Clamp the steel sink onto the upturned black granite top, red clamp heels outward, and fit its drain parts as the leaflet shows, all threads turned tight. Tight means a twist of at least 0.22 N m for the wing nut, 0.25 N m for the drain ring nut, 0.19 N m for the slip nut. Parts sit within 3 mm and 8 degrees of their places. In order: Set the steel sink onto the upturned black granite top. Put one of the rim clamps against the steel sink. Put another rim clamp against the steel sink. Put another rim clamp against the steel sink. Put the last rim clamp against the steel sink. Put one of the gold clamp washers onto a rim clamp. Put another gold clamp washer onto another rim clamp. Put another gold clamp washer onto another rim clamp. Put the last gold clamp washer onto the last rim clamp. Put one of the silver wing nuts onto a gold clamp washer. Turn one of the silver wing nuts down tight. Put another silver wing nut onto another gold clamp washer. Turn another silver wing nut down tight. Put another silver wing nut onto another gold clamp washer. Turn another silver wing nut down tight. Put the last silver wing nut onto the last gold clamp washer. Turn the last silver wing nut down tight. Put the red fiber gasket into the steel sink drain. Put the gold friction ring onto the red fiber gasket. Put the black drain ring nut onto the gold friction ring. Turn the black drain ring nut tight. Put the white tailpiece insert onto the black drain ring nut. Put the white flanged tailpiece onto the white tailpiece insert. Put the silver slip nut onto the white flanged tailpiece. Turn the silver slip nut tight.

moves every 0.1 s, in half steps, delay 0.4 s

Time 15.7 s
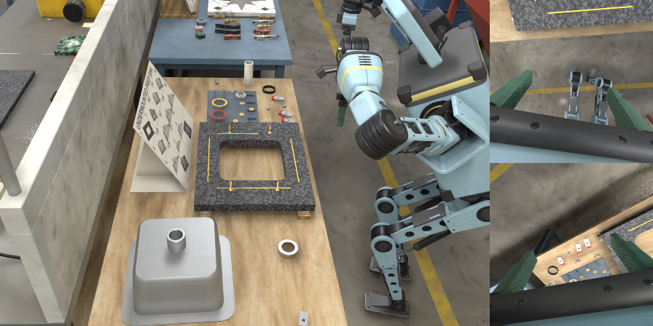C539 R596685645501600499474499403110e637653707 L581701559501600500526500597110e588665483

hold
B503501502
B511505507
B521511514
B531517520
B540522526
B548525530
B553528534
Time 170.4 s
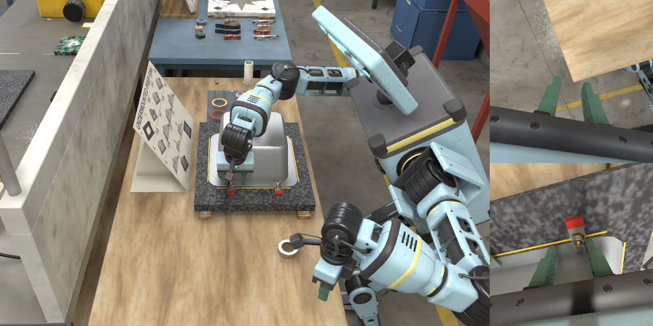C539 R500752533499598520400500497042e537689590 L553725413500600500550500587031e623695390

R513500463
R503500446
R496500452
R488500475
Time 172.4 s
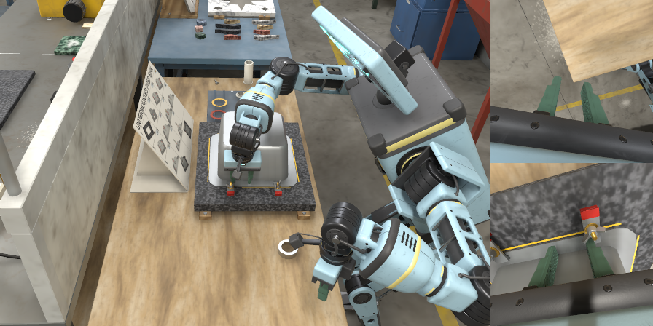C539 R506752534499598521400500497042e537688594 L553725413500600500550500587031e623695390

R473500492
R464500499
R468500505
R479500514
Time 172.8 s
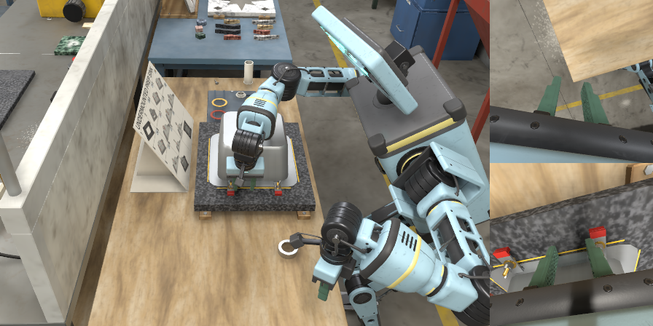C539 R507752525500598521400500497041e537688585 L553725413500600500550500587031e623695390

R489500535
R495500555
R504500552
R515500533
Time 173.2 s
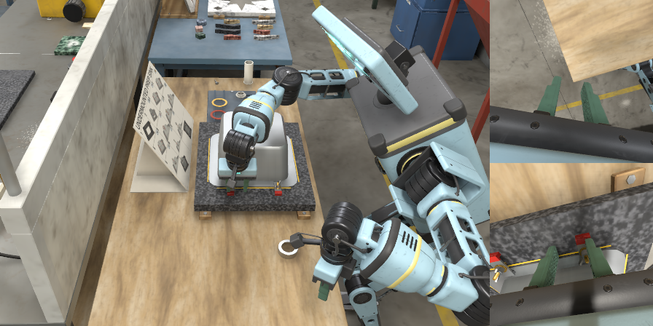C539 R501752525500598521400500497041e538690581 L553725413500600500550500587031e623695390

R521500510
R524500500
R531500491
R537500485
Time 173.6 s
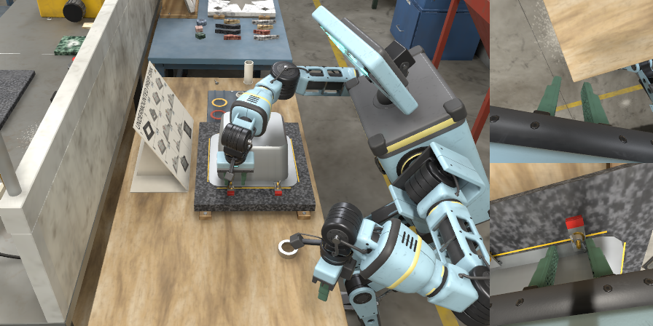C539 R500752533499598520400500497042e537689590 L553725413500600500550500587031e623695390

R535500483
hold
hold
R514500495
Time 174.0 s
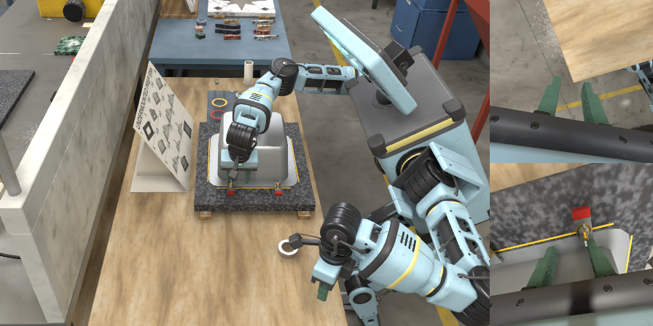C539 R503752535498598521400498498046e536688593 L552725413500600500550500587031e623695390

R500496502497496494505
R502476502500498498500e502480500
R504450500500502502490e504464500
R504422496500502504483
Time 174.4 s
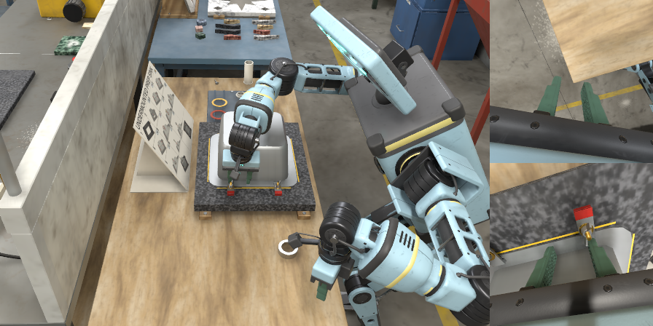C539 R504752534497598521400497499047e537688593 L552725413500600500550500587031e623695390

R504402498500500502500
R501390514
R495384535500498500500
R492396565498494498500
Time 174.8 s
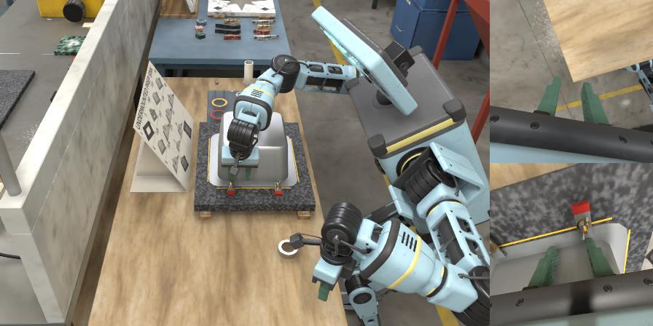C539 R503748535498598521400498499034e537684593 L553725413500600500550500587031e623695390

R490418595498490498500
R488440615498488498500
R488458621498486498500
R487480626496482498500
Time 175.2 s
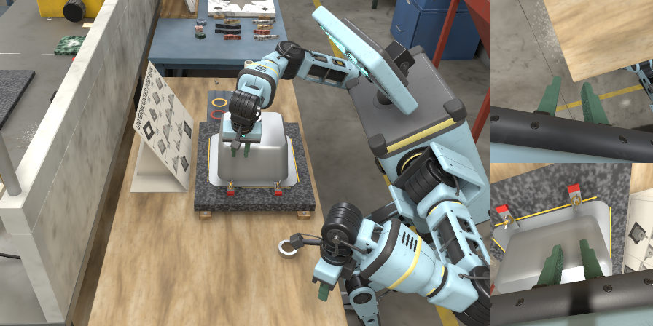C539 R503724538496598521400497498026e539673596 L553725413500600500550500587031e623695390

R487500628496482498500e531510606
R487522626498482498500e535520599
R486538622498482498500e536528591
R486550620498480496500
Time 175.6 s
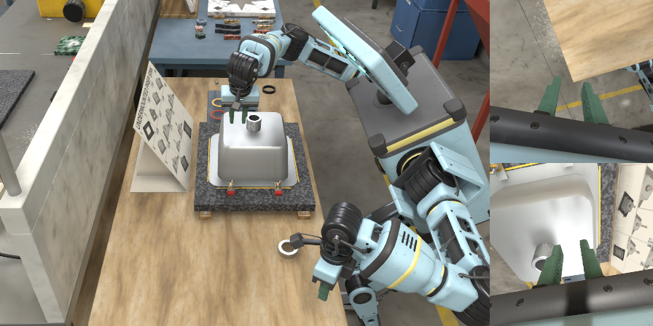C539 R500709562496598518401498489026e543667617 L553725413500600500550500587031e623695390

R488552619496480496500
R488556617496482498500
R488558617498482498500
R488558615498482498500
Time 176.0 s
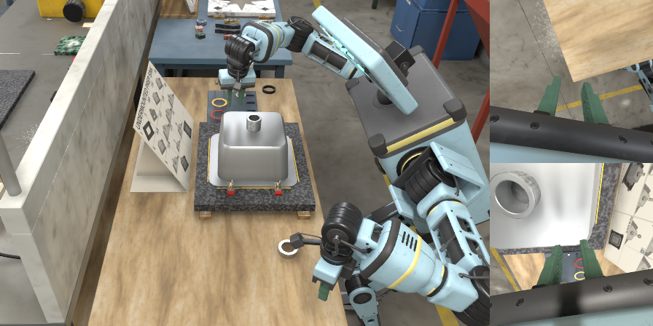C539 R497713589494599515403498475026e551671639 L553725413500600500550500587031e623695390

R488558615496482498500e542528547
R488560615498482496500
R488560615498484496500
R488560613498484498500
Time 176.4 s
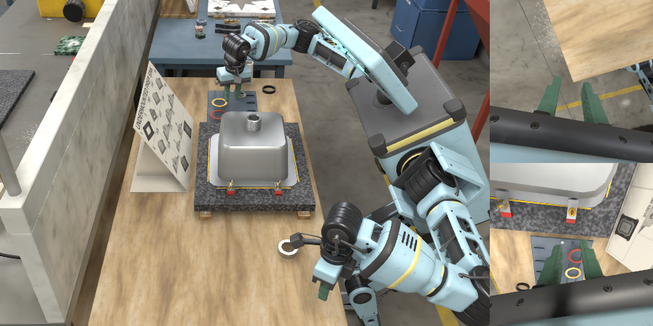C539 R494725616494599511408499461026e560681655 L553725413500600500550500587031e623695390

R488560615498484498500
R488558615498486498500
R488558613498490500500
R489554605500492500500
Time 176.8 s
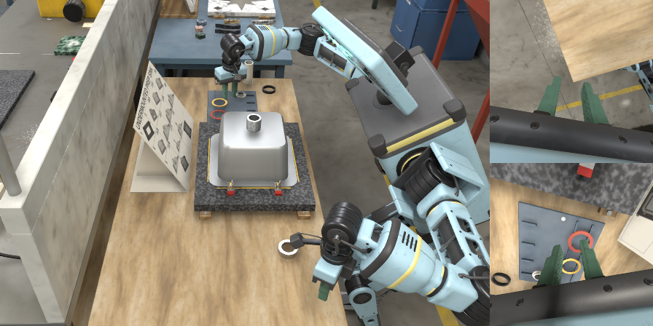C539 R492737638495600508413500451026e567687664 L553725413500600500550500587031e623695390

R490548595
R492534567
R493522541
R495508516
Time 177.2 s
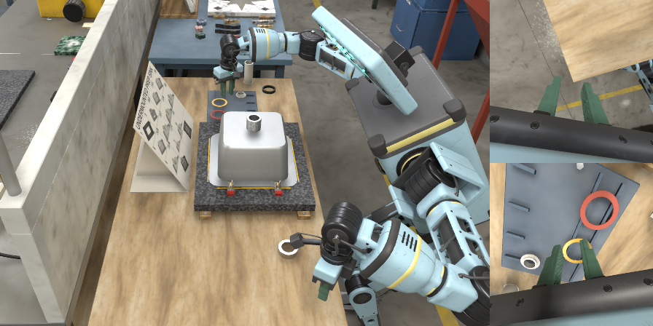C539 R489752667496600505419499441026e569694665 L553725413500600500550500587031e623695390

hold
hold
R500500498500500500500
hold
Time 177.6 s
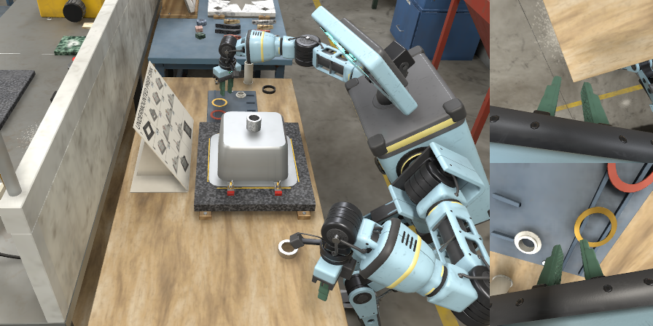C539 R487760683496600505420500440026e565698662 L553725413500600500550500587031e623695390

B501496500
B502490500
B503484500
B504478500
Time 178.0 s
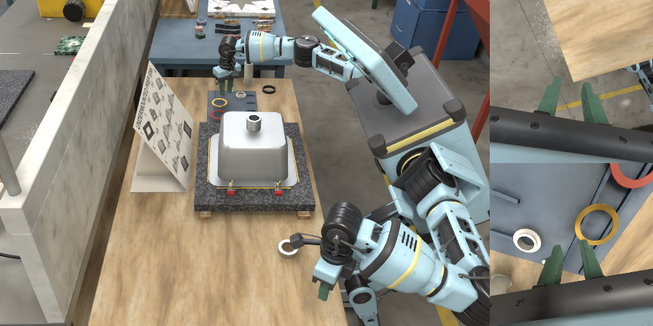C539 R487760683496600505420500440026e565698662 L553725413500600500550500587031e623695390

B506472500
B506469500
R498502502 B506467500
B507466500
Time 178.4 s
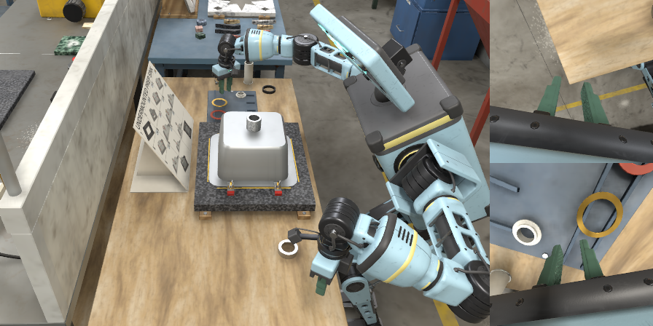C539 R486760688496600505420500440026e564698666 L551725418500600500550500587031e622695393

B507467500
B506470500
B505474500
B504478500
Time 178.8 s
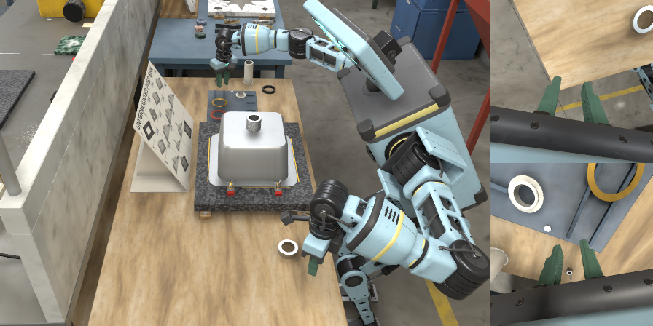C539 R483760702496600505420500440026e561698679 L548725432500600500550500587031e619695407

B503484500
B502491500
hold
hold
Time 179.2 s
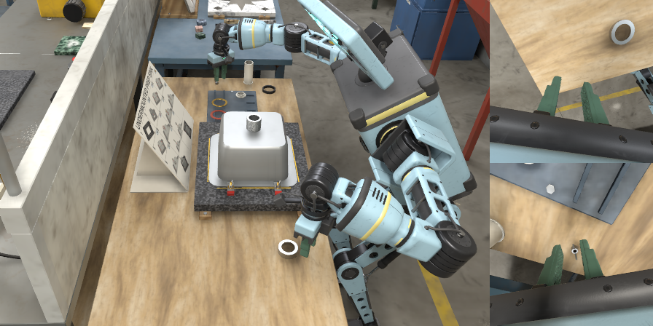C539 R480760715496600505420500440026e557698692 L545724444500600500550500587031e615695420

hold
hold
hold
hold
